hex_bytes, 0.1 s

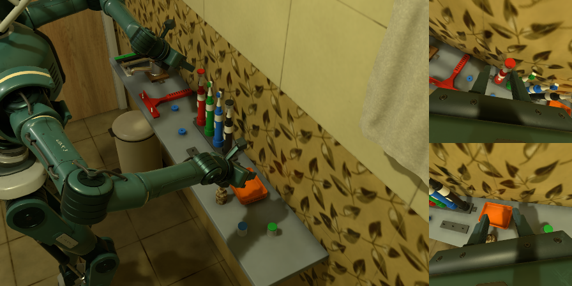R 85 840 814, 50 63 59, 76 1 -65, 47. L -90 737 1191, 53 69 49, 67 0 -74, 40. Camera 1003, 0 67 74, 100 0 0

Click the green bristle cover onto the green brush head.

72B8E182B7B780383C9377EC7297D275C80188BA3E
